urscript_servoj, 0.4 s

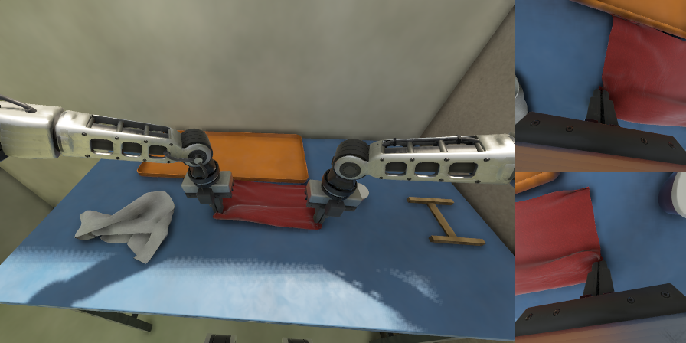R joints 87 41 -110 108 82 -66 -111, 403 -149 15, 0 7 -100, -2 -100 -7, 2. L joints 91 35 -114 102 -93 63 66, 423 126 16, 0 -8 -100, -1 -100 8, 3. Torso joints 391. Base. Camera 120 3 466, 70 3 -71, 4 -100 0
servoj([1.5213, 0.7234, -1.9257, 1.8774, 1.4359, -1.1494, -1.9442]) # right
rq_move(251) # right
servoj([1.5819, 0.6105, -1.9912, 1.7763, -1.6182, 1.0945, 1.1547]) # left
rq_move(249) # left
set_torso([0.391])
set_base([0.000, 0.000, 0.0000])

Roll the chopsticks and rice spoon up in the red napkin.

servoj([1.5244, 0.7237, -1.9231, 1.8784, 1.4425, -1.1554, -1.9463]) # right
rq_move(255) # right
servoj([1.5836, 0.6119, -1.9916, 1.7793, -1.6163, 1.0996, 1.1560]) # left
rq_move(254) # left
set_base([0.000, 0.000, 0.0001])
